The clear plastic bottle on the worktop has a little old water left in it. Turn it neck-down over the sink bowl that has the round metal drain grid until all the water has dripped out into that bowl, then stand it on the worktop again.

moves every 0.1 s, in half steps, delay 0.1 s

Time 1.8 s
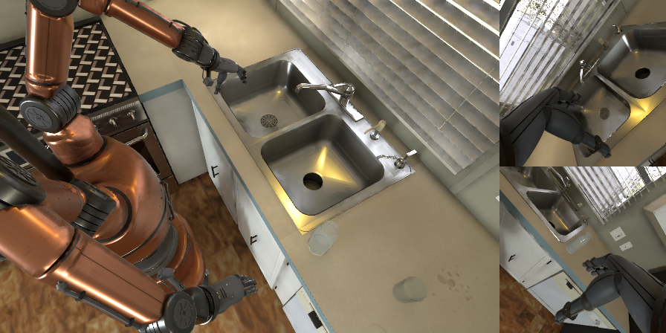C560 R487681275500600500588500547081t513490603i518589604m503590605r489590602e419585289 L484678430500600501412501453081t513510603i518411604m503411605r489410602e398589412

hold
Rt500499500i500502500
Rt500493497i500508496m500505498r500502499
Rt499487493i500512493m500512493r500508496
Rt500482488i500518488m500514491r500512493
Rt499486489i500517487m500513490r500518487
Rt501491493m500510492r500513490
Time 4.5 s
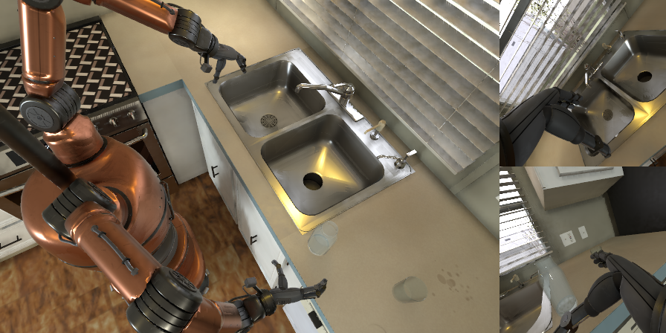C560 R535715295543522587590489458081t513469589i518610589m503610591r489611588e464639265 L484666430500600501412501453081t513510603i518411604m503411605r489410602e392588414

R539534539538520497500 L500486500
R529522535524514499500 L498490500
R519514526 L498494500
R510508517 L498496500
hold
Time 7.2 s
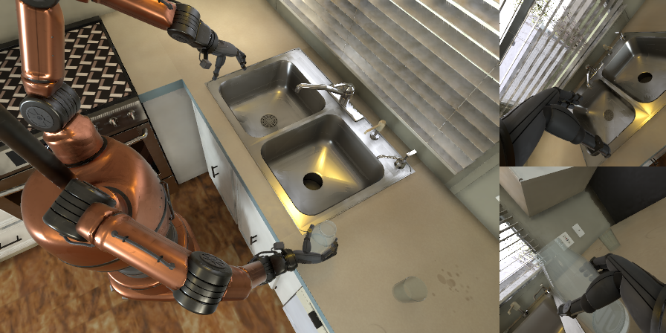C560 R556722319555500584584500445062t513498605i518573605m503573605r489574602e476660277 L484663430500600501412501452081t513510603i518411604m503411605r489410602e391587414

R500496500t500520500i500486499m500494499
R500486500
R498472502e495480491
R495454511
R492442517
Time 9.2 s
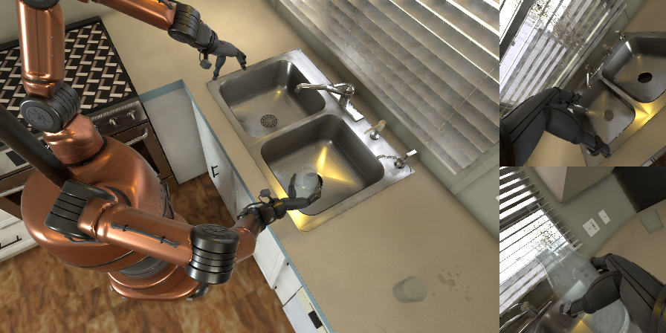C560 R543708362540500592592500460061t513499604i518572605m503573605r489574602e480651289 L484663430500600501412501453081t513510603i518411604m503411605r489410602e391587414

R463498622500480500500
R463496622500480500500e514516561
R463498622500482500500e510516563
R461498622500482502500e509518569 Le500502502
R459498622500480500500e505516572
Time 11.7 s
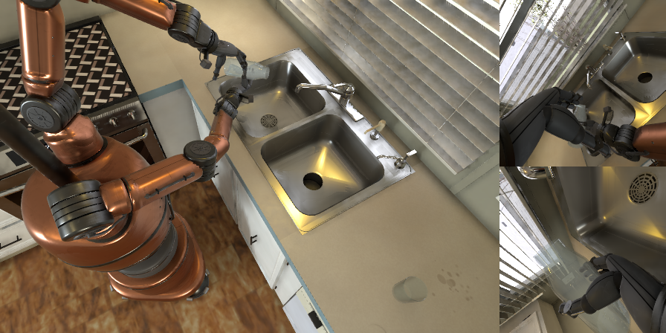C560 R500707481526440576528580554061t512500604i518572605m503573605r489574602e463688364 L484663430500600501412501453081t513510603i518411604m503411605r489410602e391588415

R507496495524500561500t500519500i499486499m501494500r501496500e505496495
R511498493526500561500e505504491
R515498490526500563500e509500491
R517498490524500563500e511498489
R519496489524500561500e511496489
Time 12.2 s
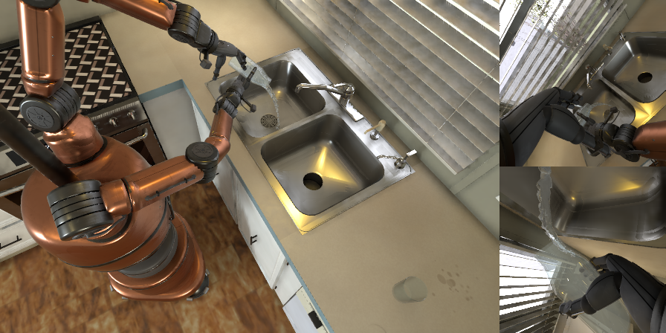C560 R505707479560449562483567572060t512499604i518572605m504573605r490574602e465687363 L484663430500600501412501453081t513510603i518411604m503411605r489410602e391587415

R519498488524500561500e510500487
R519498488526500561500e510498487
R517498490526500561500e509500489
R515498492524500559500e509498489
R513498492521500554500
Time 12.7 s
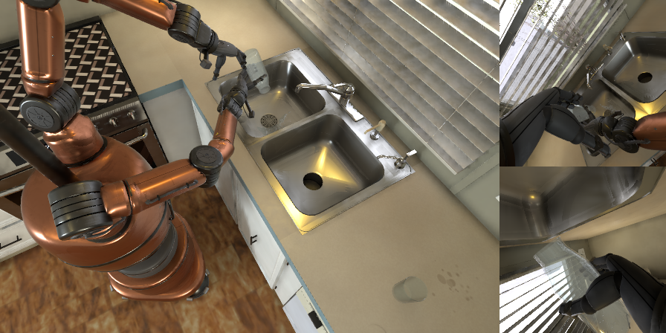C560 R510707476582477553454530584060t513499604i518572605m504573605r490574602e467687359 L484663430500600501412501453081t513510603i518411604m503411605r489410602e391587415

R507498495515500540500
R503498496510500527500
Re504494499
R500498500502500504500
hold
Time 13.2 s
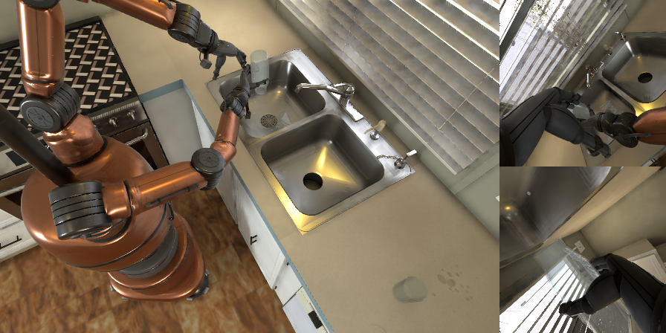C560 R512708475585495552449507585060t513499604i518572605m504573605r490574602e468687357 L484663430500600501412501452081t513510603i518411604m503411605r489410602e391587415

R500500500
hold
hold
hold
hold
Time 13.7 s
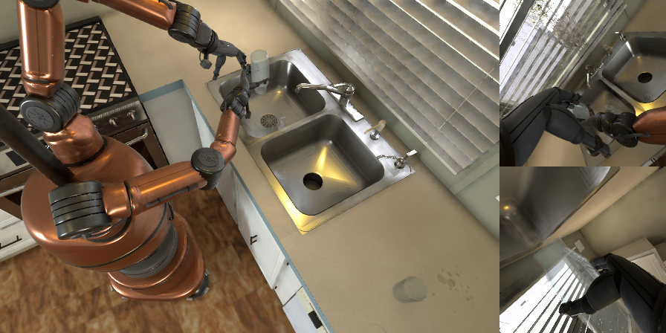C560 R512708475585495552449507585060t513499604i518572605m504573605r490574602e468687358 L484663430500600501412501453081t513510603i518411604m503411605r489410602e391587415

hold
hold
Rt501519501m499495500
hold
hold
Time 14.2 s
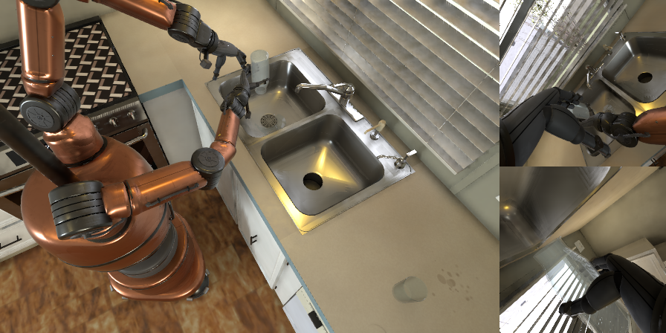C560 R512708475585495552449507585061t513499604i518572605m503573605r490574602e468687358 L484663430500600501412501453081t513510603i518411604m503411605r489410602e391587415

hold
hold
hold
hold
hold
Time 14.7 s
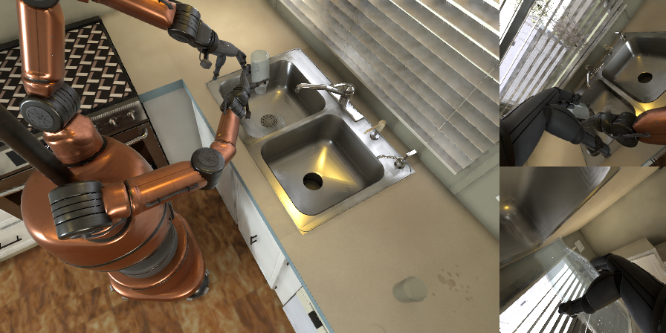C560 R512708475585495552449507585061t513499604i517572605m503572606r490573602e468687358 L484663430500600501412501453081t513510603i518411604m503411605r489410602e391587415

hold
hold
hold
hold
hold
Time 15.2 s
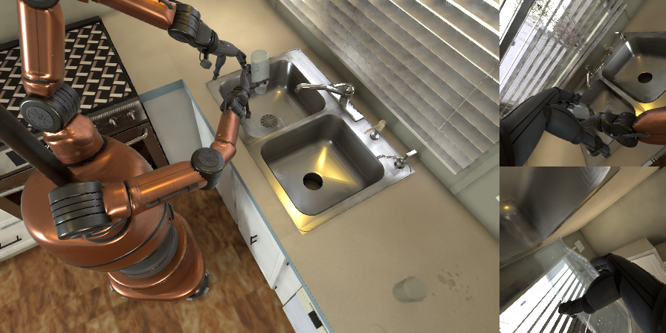C560 R512708475585495552449507585061t513499604i517572605m503572606r490573602e468687358 L484663430500600501412501453081t513510603i518411604m503411605r489410602e391587415

hold
Rt499520500m501495499
R500500500498500498500
R498500500495500491500
R494498501491500479500
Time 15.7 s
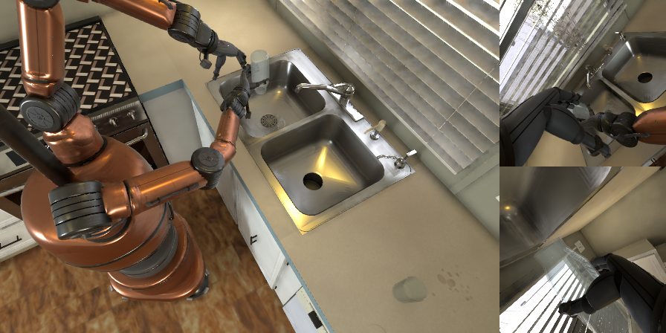C560 R512708475585494552449508585060t513499604i518572605m504572605r490573602e468687358 L484663430500600501412501453081t513510603i518411604m503411605r489410602e391587415

R490500503485500462500
R487500508479500446500
R483500510473500435500
R479500511473500431500
R477500511473500429500
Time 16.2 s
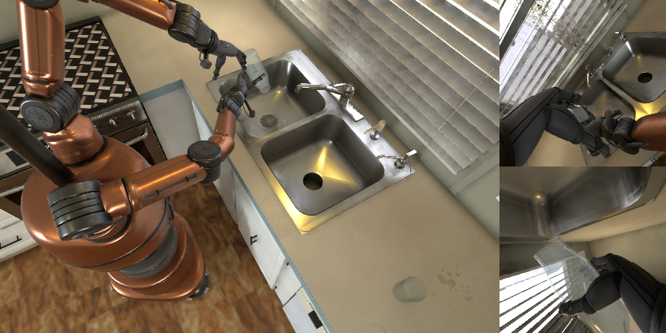C560 R509707477576467555461545580060t513499604i518572605m504573605r490573602e468683361 L484663430500600501412501453081t513510603i518411604m503411605r489410602e391587415

R477500513471500429500
R479500511471500431500
R481500511471500431500
R485500508471500429500
R490498503471500429500
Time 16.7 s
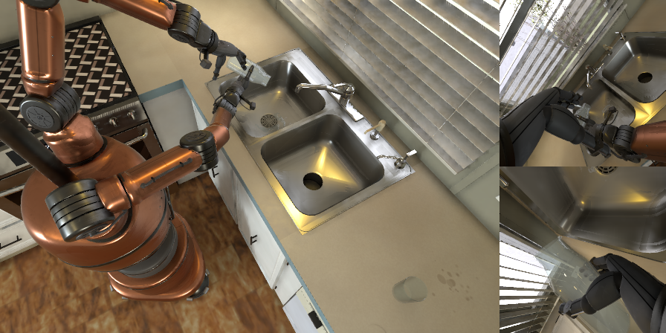C560 R502707480544442568504577563060t513499604i518572605m504573605r490573602e464678367 L484663430500600501412501453081t513510603i518411604m503411605r489410602e391587415

R499498492471500429500
R508498481471502429500
R516498466471504431500
R522496451471506431500
R528496436469510431500
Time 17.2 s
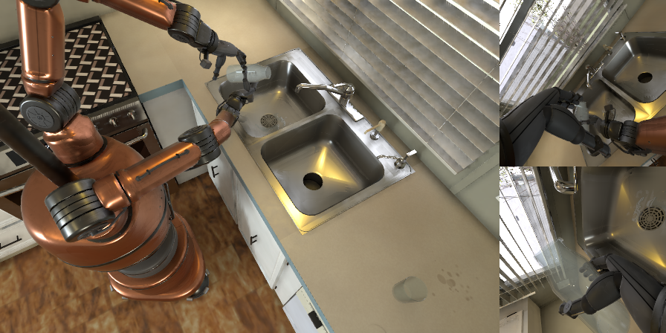C560 R503707476508447584557572540060t512499604i518572605m504573605r490573602e465673368 L484663430500600501412501453081t513510603i518411604m503411605r489410602e391587415

R533496425467512432500
R541494410467512434500e535446455
R543492398466514438500e532440449
R546490385467516444500e530440450
R545490381469516450500
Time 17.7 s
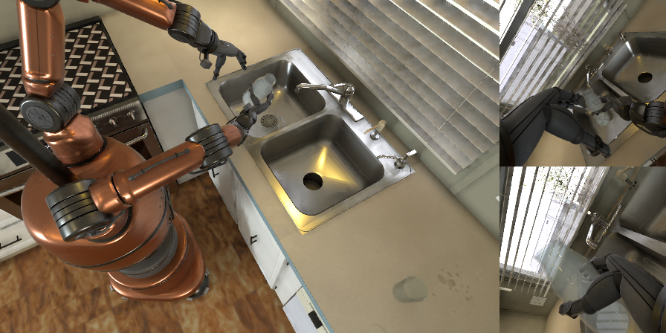C560 R512706452494476597593533514060t512499604i518572605m504573605r490573602e474658357 L485663430500600501412501453081t513510603i518411604m503411605r489410602e391587415

R545490381475518459500
R541490384478518469500
R541490382483516478500
R541490382488516483500
R539490382493518491500
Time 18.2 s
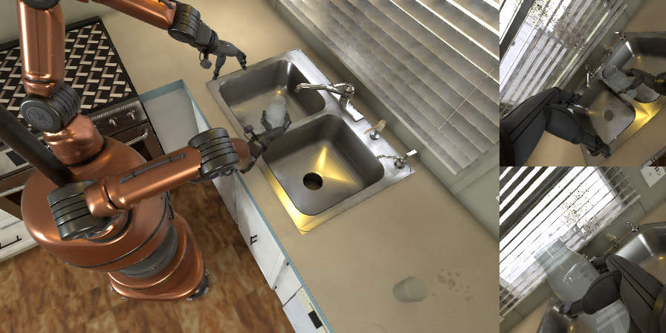C560 R525705419507498600600503493060t512499604i518572605m504573605r490573602e479644343 L484663430500600501412501453081t513510603i518411604m503411605r489410602e391587415

R539490382498518496500
R539492380500518500500
R537494380500516500500
R537496378500516500500
R537498380500518500500
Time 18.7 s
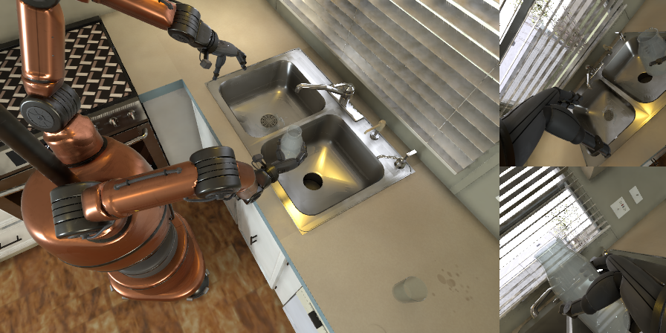C560 R536703387523500597597500477060t512499604i518572605m504573605r490573602e481637327 L484663430500600501412501453081t513510603i518411604m503411605r489410602e391587415

R537498380500518500500t501519501r500496500
R535500379500518500500
R535504379500518500500
R535508379500518500500
R533514383500518500500
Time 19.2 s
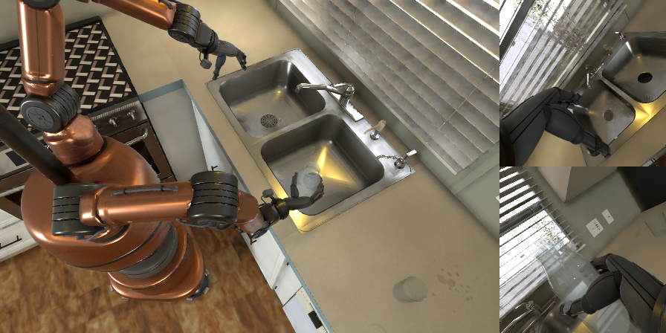C560 R546704354539501592592500461061t513499604i517572605m504572605r490573602e482636312 L484663430500600501412501453081t513510603i518411604m503411605r489410602e391587415

R530520387502516498500
R527528396500516500500
R523534410500514500500
R517540431500512500500
R512546450500510500500
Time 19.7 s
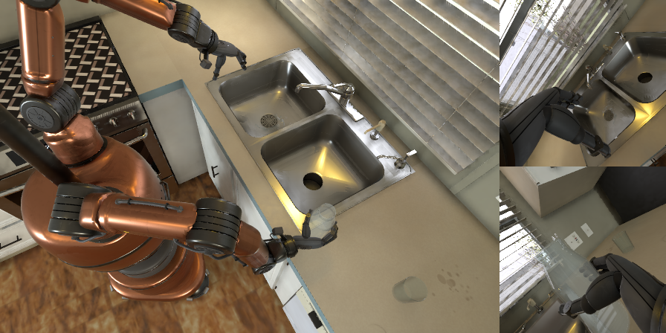C560 R554711326551500586586500449061t513499604i517572605m504572605r490573602e482643300 L484663430500600501412501453081t513510603i518411604m503411605r489410602e391587415

R508544469
R504540481
R501530492500502500500
R500518498
R498508500
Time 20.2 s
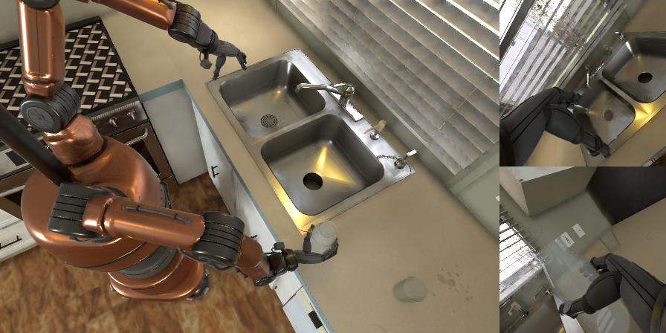C560 R556721319555500584584500445061t513499604i517572605m504572605r490573602e483654297 L485663430500600501412501453081t513510603i518411604m503411605r489410602e391587415

hold
hold
R500502500
Rt500515501i500490500m500496500r500497500
Rt500505501i500497500m500499500r500499500
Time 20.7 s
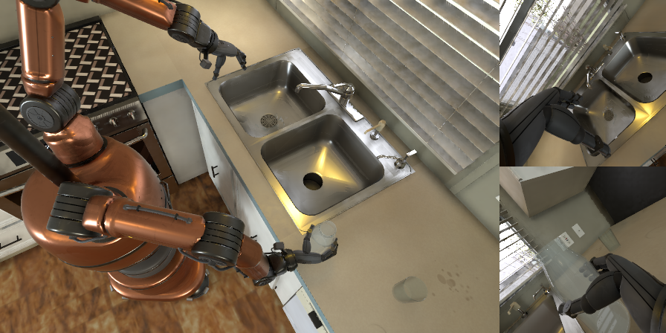C560 R556722319555500584584500445061t513499604i518572605m504572605r490573602e483655297 L484663430500600501412501453081t513510603i518411604m503411605r489410602e391587415

Rt500499500i500501500m500501500r500501500
Rt500497500i500503500m500503500r500503500
Rt500496500i500505500m500505500r500505500
Rt499487497i499515499m500520499r500516499
Rt499478489i499529489m500529490r500526492
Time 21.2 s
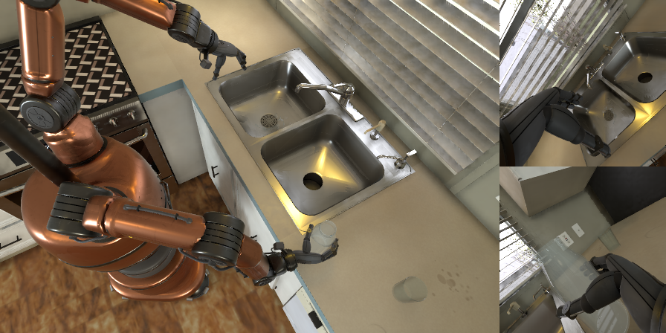C560 R556722319555500584584500445071t514494604i518577605m504577605r490578603e483655297 L484663430500600501412501453081t513510603i518411604m503411605r489410602e391587415

Rt497477486i499527487m500528488r500531485
Rt499485488m500516489
Ri500511492m500510493r500511492
Rm500505496
Rr500501499
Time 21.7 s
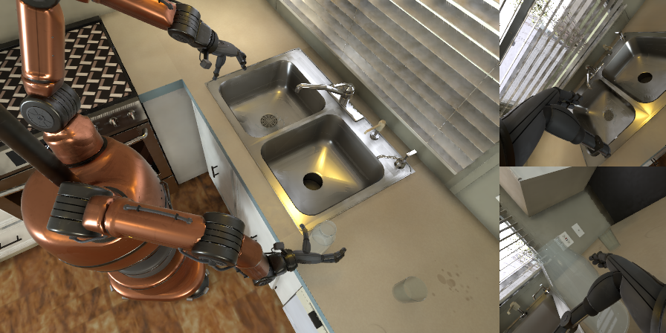C560 R556722319555500584584500445081t512469590i517608592m504609592r490611588e483655297 L484663430500600501412501453081t513510603i518411604m503411605r489410602e391587415

R498498498t501499499
R495498491
R488498481
R478494467
R470488452
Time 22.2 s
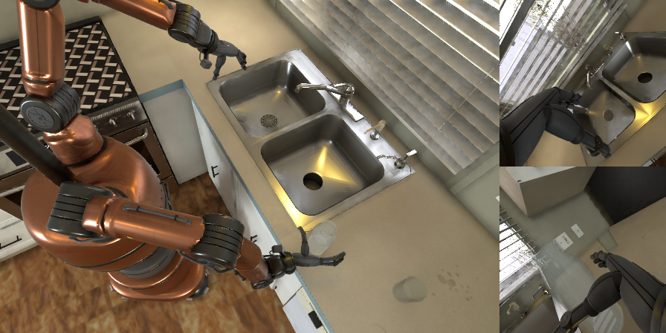C560 R554722317555500584584500445081t513469589i517610590m504611591r490611588e483654296 L484663430500600501412501453081t513510603i518411604m503411605r489410602e391587415

R460478437
R452468426
R453462430
R460460439
R472468457
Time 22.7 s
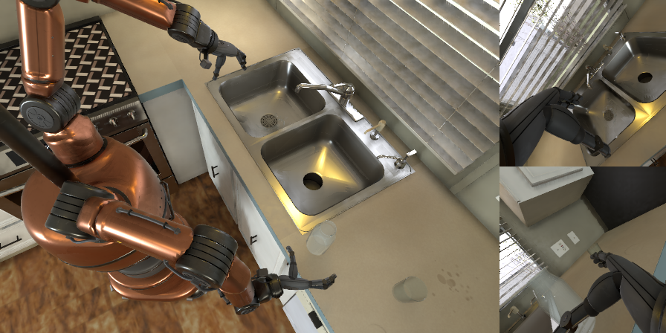C560 R542715299555500583583500445081t513469589i517610590m504611591r490611588e479647287 L484663430500600501412501453081t513510603i518411604m503411605r489410602e391587415

R483480474
R493490489
hold
hold
hold
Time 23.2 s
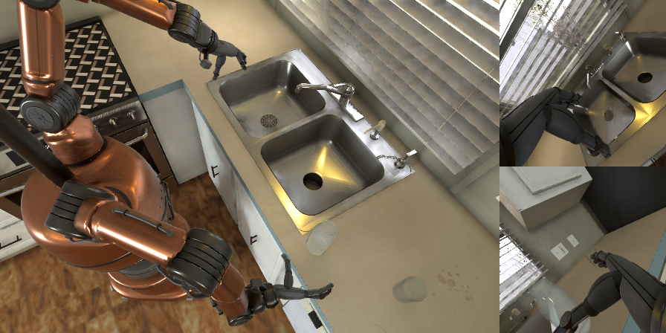C560 R539711294555500584584500445081t513469589i517610590m504611591r490611588e476642283 L484663430500600501412501453081t513510603i518411604m503411605r489410602e391587415

hold
hold
hold
hold
hold
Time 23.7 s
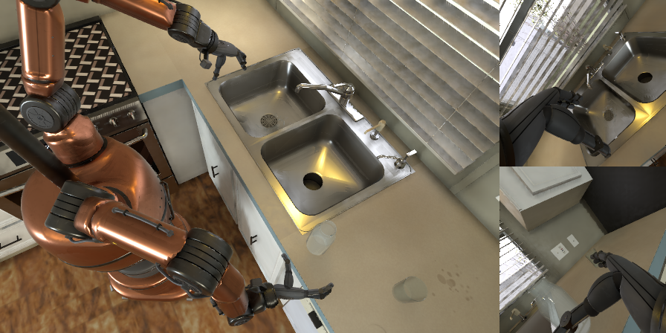C560 R539711294555500584584500445081t513469589i517610590m504611591r490611588e476642283 L484663430500600501412501453081t513510603i518411604m503411605r489410602e391587415

hold
hold
hold
hold
hold
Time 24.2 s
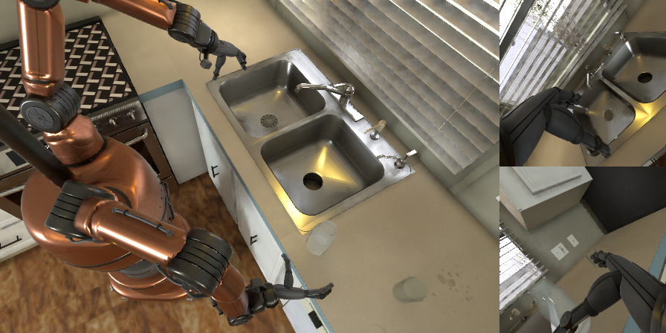C560 R539711294555500584584500445081t513469589i517610590m504611591r490611588e476642283 L484663430500600501412501453081t513510603i518411604m503411605r489410602e391587415

hold
hold
hold
hold
hold
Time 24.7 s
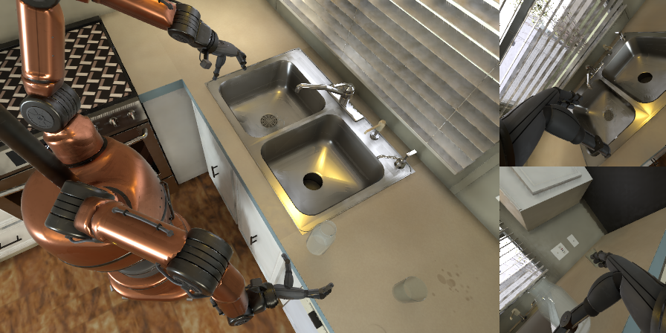C560 R539711294555500584584500445081t513469589i517610590m504611591r490611588e476642283 L484663430500600501412501453081t513510603i518411604m503411605r489410602e391587415

done
